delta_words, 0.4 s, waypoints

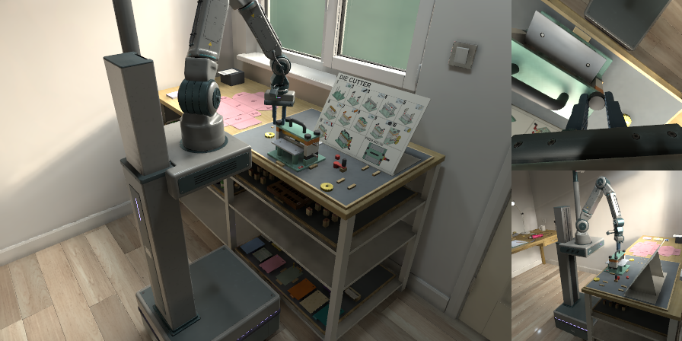R 83 585 1327, 0 100 -1, -97 0 23, 23. Base. Camera 738, -1 52 85, 100 2 0

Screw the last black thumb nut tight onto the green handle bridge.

R near 1 cw 1 open 11
